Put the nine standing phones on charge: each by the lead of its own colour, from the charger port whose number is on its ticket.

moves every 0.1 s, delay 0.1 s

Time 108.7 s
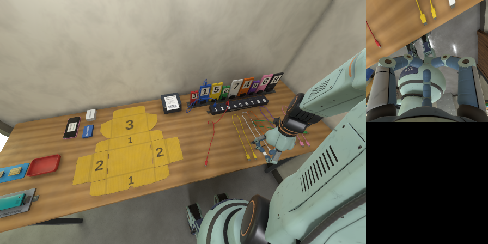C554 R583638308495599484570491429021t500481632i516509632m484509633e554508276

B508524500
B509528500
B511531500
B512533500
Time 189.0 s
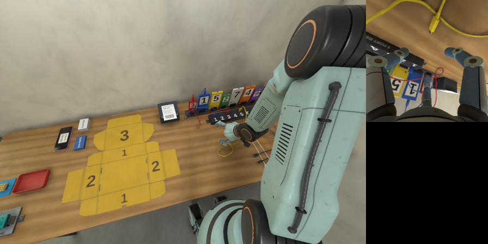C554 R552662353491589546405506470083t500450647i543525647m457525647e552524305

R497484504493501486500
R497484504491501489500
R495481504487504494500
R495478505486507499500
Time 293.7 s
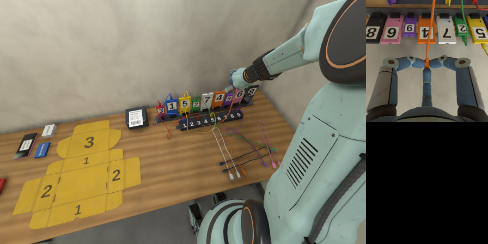C554 R556615390485581557406470518011t500486632i512507633m488506631e549513286

Rm501500500
hold
hold
hold
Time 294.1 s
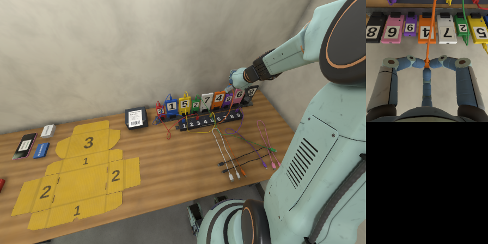C554 R556614390486581557406471518010t500486632i512507633m489506631e550513287

hold
hold
R498507509
R495516519
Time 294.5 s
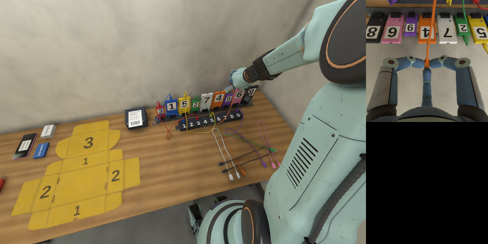C554 R556615392486581557406470518010t500486632i512507633m489506631e550513289

R493524525
R493529526m499500501
R494532522500500500500
R495532518t500504497i497495497
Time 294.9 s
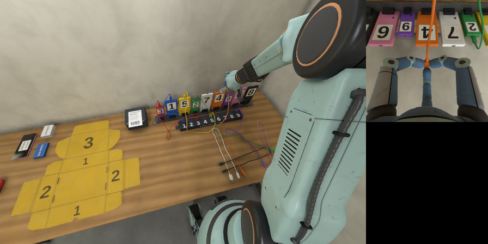C554 R553627402486581557406471518011t500486632i512507633m489506631e551521301

R496528515m500499500
R497522511i496495497
R499512505t500503498i497496497m500501500
R500503502i498496498m499501500
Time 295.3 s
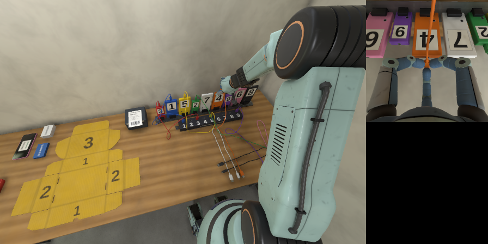C554 R552637406486581557406471518010t500486632i512507632m489506631e551527309

hold
Rt500502499i498497499
R500500500
hold
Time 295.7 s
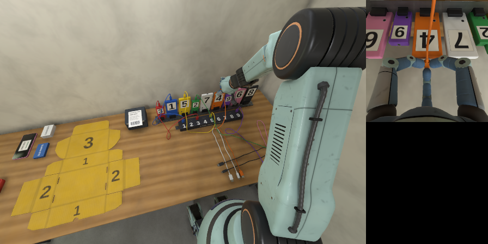C554 R552637407486581557406471518011t500486633i512507633m488507631e551527309

Rt500503498i498497498m501500500
R500500500499500500500
R500502500495499501500
R499504500491499501500
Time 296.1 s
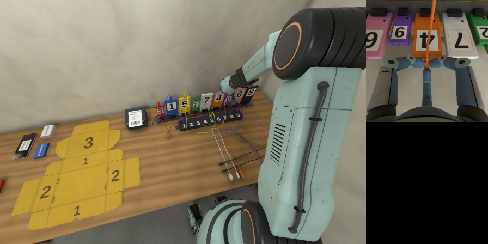C554 R552637407484583553406471519011t500486632i512507633m489507631e551528309

R500504500489500498500
R500504500489500496500
R501505500492500496500
R501505500495501497500
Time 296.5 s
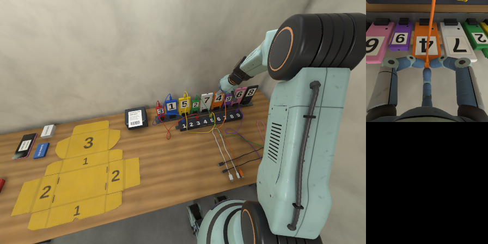C554 R552640406489590542405478522011t500486632i512507633m489507631e551531312

R500505500
R500505500499500499500t500502499i499498499
R500505499500500499500t500501500i500499500
R500506498501501497500t500498500i502501500m499501500
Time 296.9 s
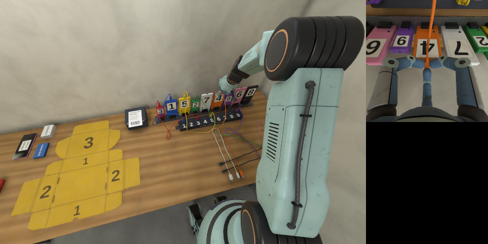C554 R552640407490591541405479523011t500486632i512507632m488507630e550531313

R500506498503502492500t500496501i503501501m497501501
R499506499506503488500t500497500
R499505499508502489500t500498500i502500500m498501502
R500505499509502492500m499501503
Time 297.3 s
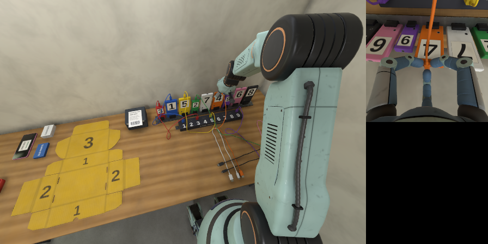C554 R553641406505586550404491525016t500483632i514508633m486508629e547529311

R500505500510500497500
R499505500512498502500m499501504
R501504500511498505500
R502504501507498507500
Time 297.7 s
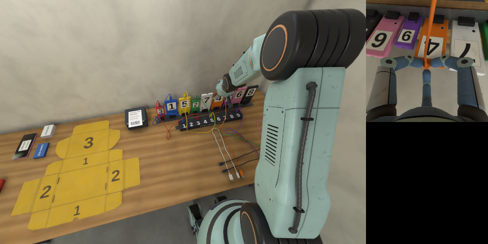C554 R552641407503578562404486522017t500483632i515508633m486508629e547528310

R502504502504497509500m499502504
R501505501503496512500
R501505500503495514500i499500500m498501503
R500505499505496511500t500502499i496498498m502498499
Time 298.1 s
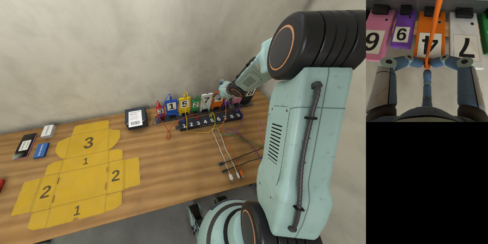C554 R552641407487573567406469515019t500483632i515508633m484510633e551529311

R500503500508499506500t500504498i495497497m504496497
R500501501507500502500
Rt500502499
R500499500
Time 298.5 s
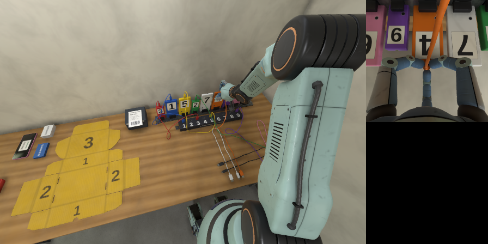C554 R552642407482567572408463511013t500486631i512506631m485508631e553530312

Ri497499498m504498498
R500499500t500503499i496498498m505498498
R500498500
Ri496498498
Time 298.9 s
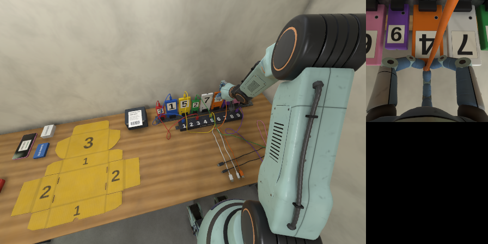C554 R552641407482567572408463511009t500487630i510505630m488507630e553530311

Rt500503500i496498499m503498499
hold
Rm504498499
Rt500503499i496497498m505498498
